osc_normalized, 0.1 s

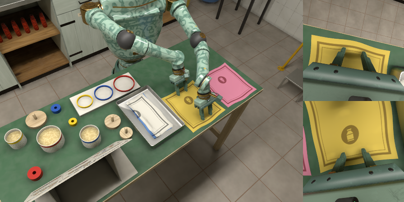R 541 141 858, 40 11 -91, 27 -96 0, 48. L 736 194 858, 41 11 -90, 26 -97 1, 48. Base. Camera 1271 -388 1905, -55 26 -80, 36 93 5

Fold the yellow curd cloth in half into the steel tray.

[0.001, 0.001, -0.007, 0.000, 0.000, 0.000, 0.12, 0.000, 0.000, -0.004, 0.000, 0.000, 0.000, 0.13, 0.000, 0.000, 0.000]
